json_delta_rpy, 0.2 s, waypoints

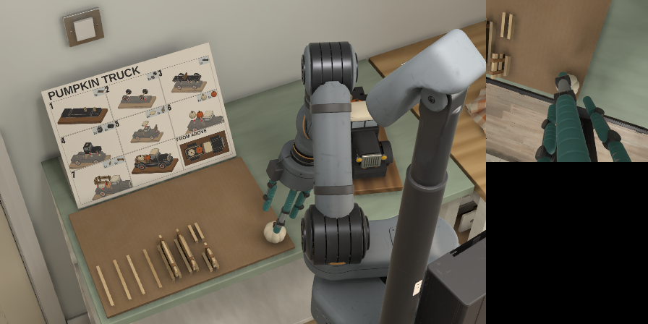R 424 49 89, 12 23 -97, 75 -66 -6, 58. Base. Camera -516 731 1519, 58 -36 -73, -55 -83 -2

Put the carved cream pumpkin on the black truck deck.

{"arm": {"position": {"x": 2.1, "y": 6.8, "z": -42.2}, "rotation": {"roll": 0.0, "pitch": 0.1, "yaw": 0.0}, "grip": 0.50}}
